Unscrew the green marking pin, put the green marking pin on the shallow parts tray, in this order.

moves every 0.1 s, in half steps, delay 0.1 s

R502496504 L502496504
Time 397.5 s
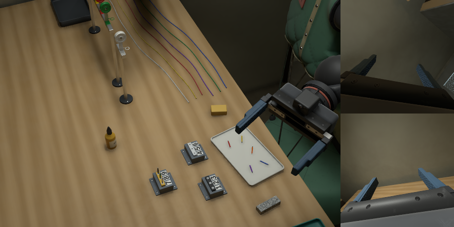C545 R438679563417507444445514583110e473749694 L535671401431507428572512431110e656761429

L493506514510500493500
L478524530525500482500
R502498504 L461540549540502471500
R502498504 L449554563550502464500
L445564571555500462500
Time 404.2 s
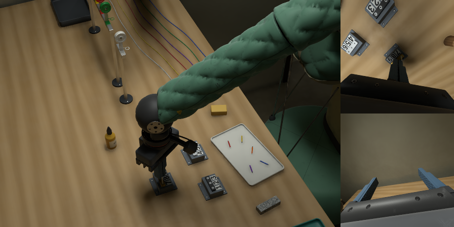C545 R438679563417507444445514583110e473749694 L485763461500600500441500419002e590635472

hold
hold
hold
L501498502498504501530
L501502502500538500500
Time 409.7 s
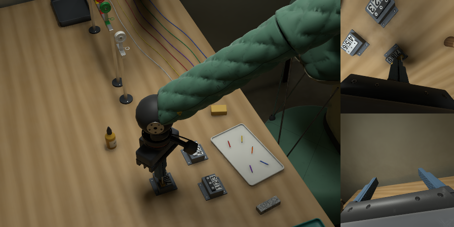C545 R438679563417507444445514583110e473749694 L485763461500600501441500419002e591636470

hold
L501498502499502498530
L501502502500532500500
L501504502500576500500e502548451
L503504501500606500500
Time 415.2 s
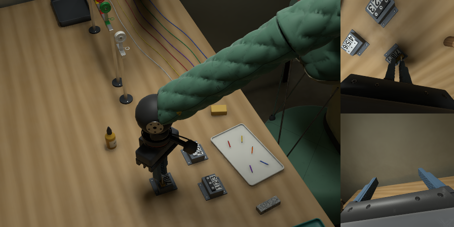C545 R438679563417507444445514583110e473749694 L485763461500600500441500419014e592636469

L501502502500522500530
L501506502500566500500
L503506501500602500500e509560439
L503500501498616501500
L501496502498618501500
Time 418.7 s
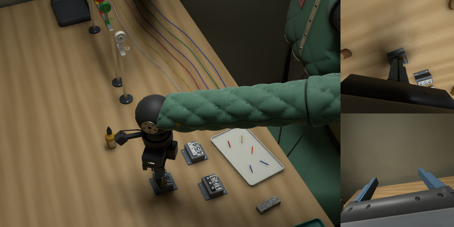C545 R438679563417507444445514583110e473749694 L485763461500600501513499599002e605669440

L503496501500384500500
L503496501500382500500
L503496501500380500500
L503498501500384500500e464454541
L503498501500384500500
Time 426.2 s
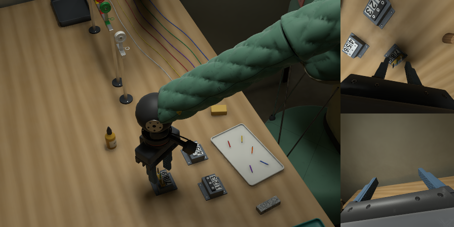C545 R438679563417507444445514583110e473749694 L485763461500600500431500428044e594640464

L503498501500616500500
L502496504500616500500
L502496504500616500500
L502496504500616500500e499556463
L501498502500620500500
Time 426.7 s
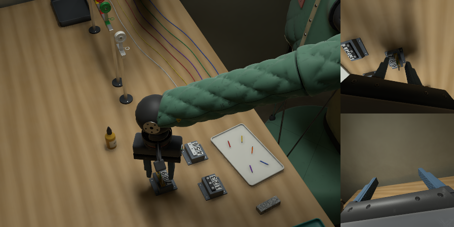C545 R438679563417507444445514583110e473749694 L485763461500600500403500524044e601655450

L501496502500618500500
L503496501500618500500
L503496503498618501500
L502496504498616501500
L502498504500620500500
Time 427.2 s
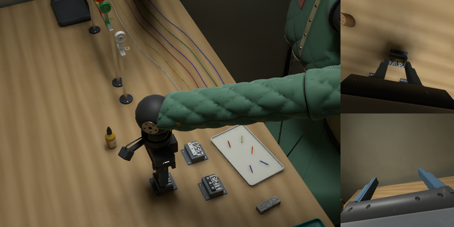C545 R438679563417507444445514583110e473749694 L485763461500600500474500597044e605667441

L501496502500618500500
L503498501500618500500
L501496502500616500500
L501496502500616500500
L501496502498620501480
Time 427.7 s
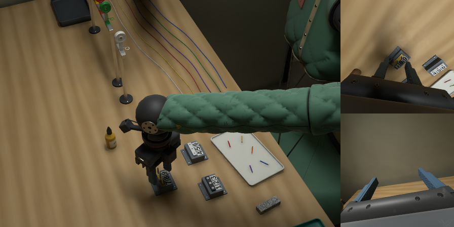C545 R438679563417507444445514583110e473749694 L485764461500600500573500569044e606676437

L503496503498616501500
L503496503500610500460
L501496502500570500460
L501496502500530500480
hold
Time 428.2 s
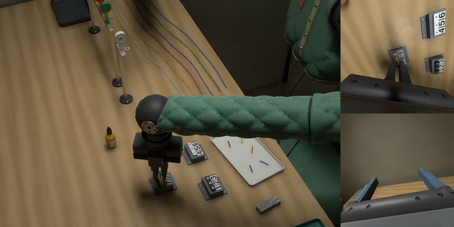C545 R438679563417507444445514583110e473749694 L485763461500600500598500482002e607681435

L503496503500494500500
L503496503498458501500
L503496503500416500500
L502496504500394500500e479484512
L501498502500388500500
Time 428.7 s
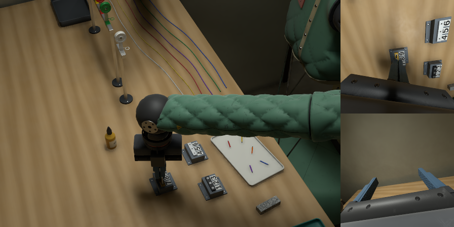C545 R438679563417507444445514583110e473749694 L485763461500600500600500509002e607680435

L501498502500384500500
L501498502502384499500
L501498502500382500500
L501498502500382500500
L501498502500382500500
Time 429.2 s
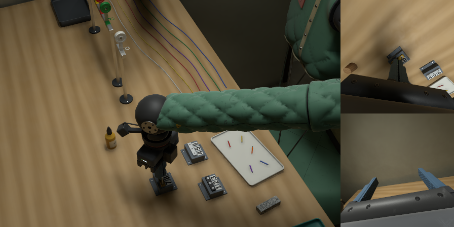C545 R438679563417507444445514583110e473749694 L485763461500600500543500590002e606673439

L501498502500382500500
L501498502498380501500
L501498502498384501500
L502498499500382500500
L502498499501382502500
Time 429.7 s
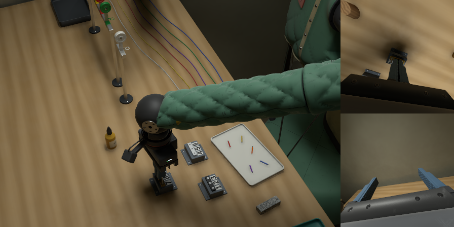C545 R438679563417507444445514583110e473749694 L485763461500600500441500581002e603663444

L502498499498382501500
L503498501498384501500
L503498501499384498500
L503498501499382498500
L503494501499380498500e452448559
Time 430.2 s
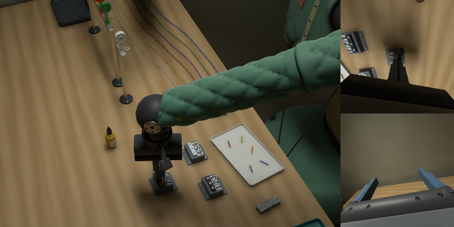C545 R438679563417507444445514583110e473749694 L485763461500600501401500488002e599651453

L503490501498384501500
L503488501498418501500
L503488501497464499500
hold
hold
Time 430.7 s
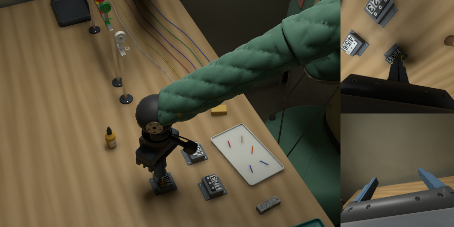C545 R438679563417507444445514583110e473749694 L485763461500600500441500420002e594640465

L503488501498500501512
hold
hold
hold
L501500502500502500530
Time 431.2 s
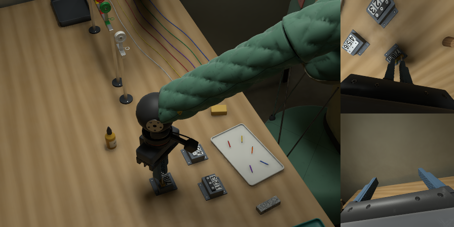C545 R438679563417507444445514583110e473748694 L485762461500600500441500419014e594639465

L501502502500536500500
L501504502500580500500e499550454
L503504501500608500500
L503500501500618500500
L503496503500618500500e504562452
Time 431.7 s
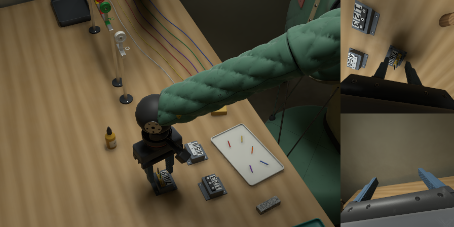C545 R438679563417507444445514583110e473748694 L485763461500600500410500456044e597646458

L502496504500618500500
L500494504498618501500
L501496502498620501500
L503496501500618500500
L503498501500618500500
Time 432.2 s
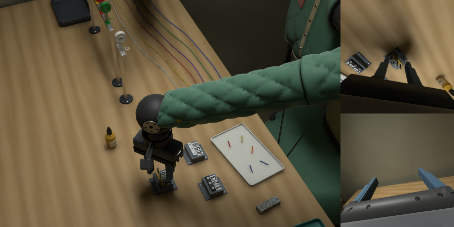C545 R438679563417507444445514583110e473749694 L485763461500600500418500557044e603660446

L501498502500618500500
L502496504497618499500
L502496504497618499500
L502496504500620500500
L503498501500618500500
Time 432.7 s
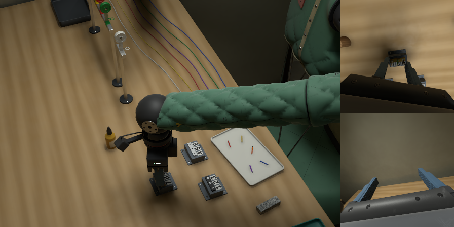C545 R438679563417507444445514583110e473749694 L485763461500600499511501599044e606671439

L501496502500620500500
L501496502500616500500
L501496502500614500480
L503496503498612501500
L502496504498612501500
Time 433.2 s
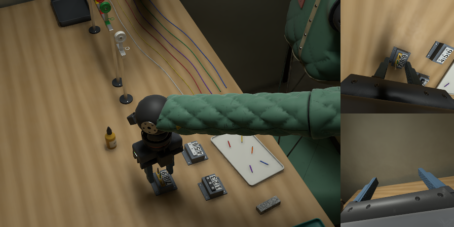C545 R438679563417507444445514583110e473749694 L485764461500600500592500539044e607679436

L501496502500586500460
L501496502500546500500
hold
hold
L503498501500476500500
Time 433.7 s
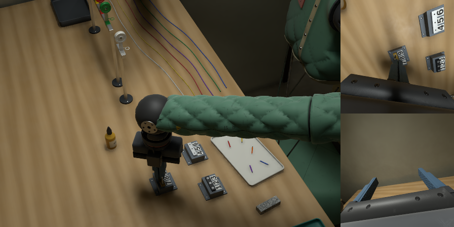C545 R438679563417507444445514583110e473749694 L485763461500600500598500479002e607682434

L503498501500432500500e483494506
L503498501500400500500
L501498502500388500500
L501498502500386500500
L501498502500384500500
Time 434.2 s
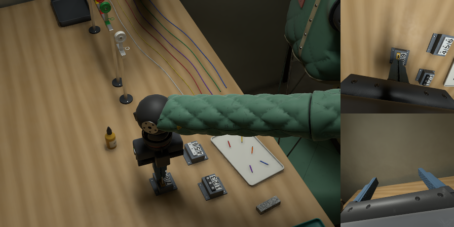C545 R438679563417507444445514583110e473749694 L485763461500600500592500540002e607679436

L501498502500384500500
L501498502500382500500
L501498502500380500500
L501498502500382500500
L501498502500380500500
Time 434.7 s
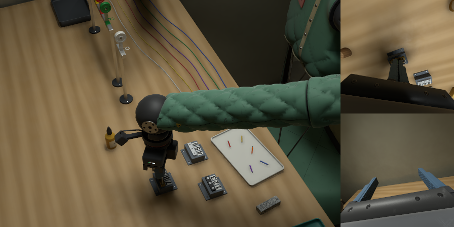C545 R438679563417507444445514583110e473749694 L485763461500600500511500599002e605670440

L503498501500382500500
L503498501500380500500
L503498501498380501500
L503498501497384499500
L502498499500384500500
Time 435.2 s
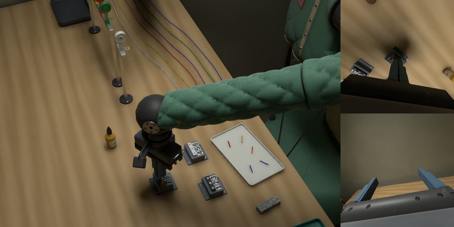C545 R438679563417507444445514583110e473749694 L485763461500600500417500556002e603660446

L502498499500382500500
L503498501500384500500
L503496501499384498500
L503492501499384498500e453450561
L503490501497398499500
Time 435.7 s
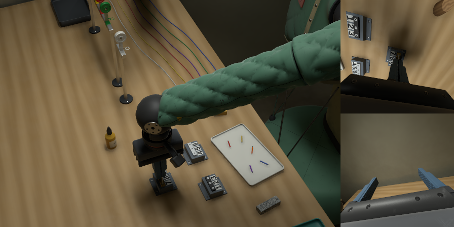C545 R438679563417507444445514583110e473749694 L485763461500600501411500455002e598647456

L503488501497442499500
hold
hold
hold
L503488501498500501512
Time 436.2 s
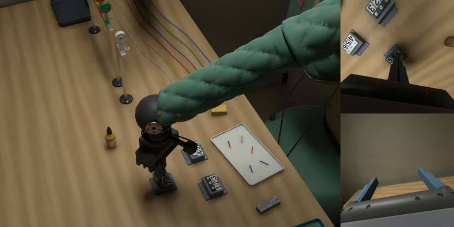C545 R438679563417507444445514583110e473748694 L485763461500600501441501419002e594640464

hold
hold
hold
L499500503499520498530
L501504502499562498500
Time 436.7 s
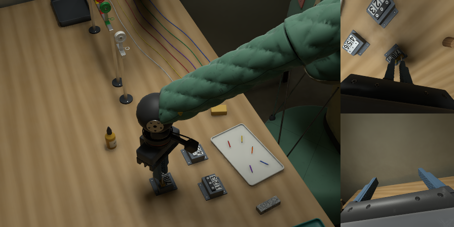C545 R438679563417507444445514583110e473749694 L485762461500600500441500419014e595640464

L501506502500600500500
L503502501501618502500e509566443
L503498501500618500500
L502494504498618501500
L502496504498618501500
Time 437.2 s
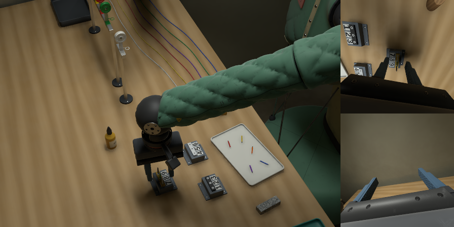C545 R438679563417507444445514583110e473749694 L485764461500600500401500488044e600652453

L502496504500616500500
L501498502500618500500
L501496502500618500500
L503498501500618500500
L502496504500616500500
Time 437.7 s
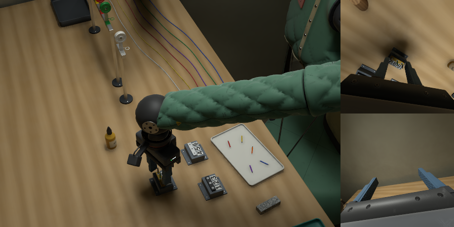C545 R438679563417507444445514583110e473749694 L485764461500600500443500582044e604666443

L503496503500616500500
L501496502498618501500
L503498501498618501500
L501496502498616501500
L502496504500616500500
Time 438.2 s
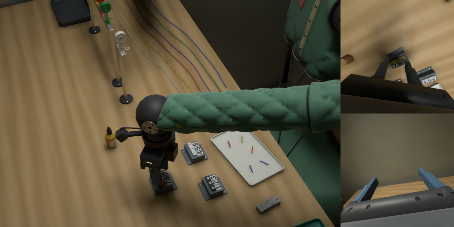C545 R438679563417507444445514583110e473749694 L485764461500600500545500589044e606675437

L502496504500614500500
L501496502500612500480
L503496501498610501500
L503496501498602501460
L502496504500562500476
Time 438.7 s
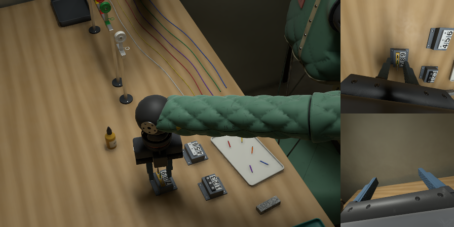C545 R438679563417507444445514583110e473749694 L485764461500600500600500507024e607681435

L502496504500522500500
hold
L503496503500490500500
L503496503500450500500
L502498504500410500500e480488509
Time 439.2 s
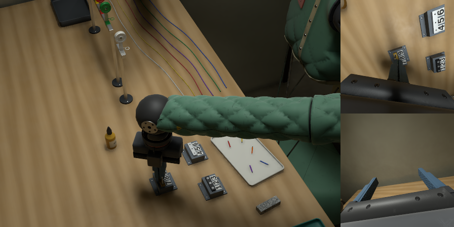C545 R438679563417507444445514583110e473749694 L485763461500600500598500482002e607682434

L502498504500390500500
L502498504502386499500
L501498502502386499500
L501498502502382499500
L501498502500382500500
